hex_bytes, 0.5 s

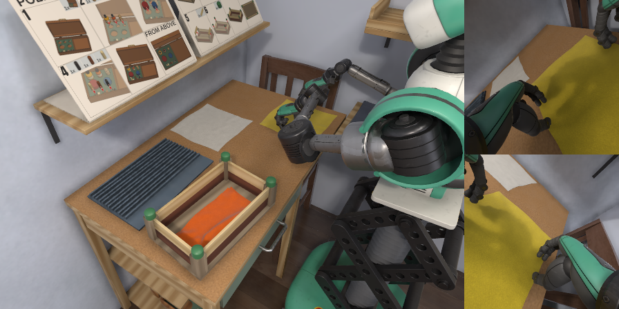R 346 756 1235, 0 100 0, -88 1 47, 32, tips 15 23 124, 24 71 125, 6 71 125, -10 40 66, -22 39 59. L 223 755 1056, 1 100 0, 75 -1 -67, 32, tips 15 -23 124, 24 -70 126, 6 -71 125, -10 -40 66, -21 -39 59. Base. Camera 1585, 0 65 76, 100 0 0

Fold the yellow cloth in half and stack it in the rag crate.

8008018BE800800800A958008008008008008008008008008008008008008008007F77CB8B07E97EC7FDAB1800800800800800800800800800800800800800800800800800800
